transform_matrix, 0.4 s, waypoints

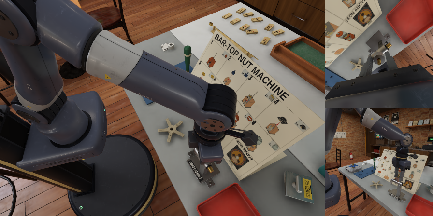R 498 -238 146, -2 0 -100, -18 -98 0, 38. Base. Camera 400 -405 646, 3 57 -82, 97 -20 -11
matrix: 0.984 -0.176 -0.017 0.498 -0.176 -0.984 -0.002 -0.238 -0.016 0.005 -1.000 0.146; gripper: 0.038
base: 0.000 0.000 0.000

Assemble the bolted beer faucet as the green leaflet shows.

matrix: 0.713 0.701 -0.012 0.498 0.701 -0.713 0.000 -0.238 -0.009 -0.008 -1.000 0.145
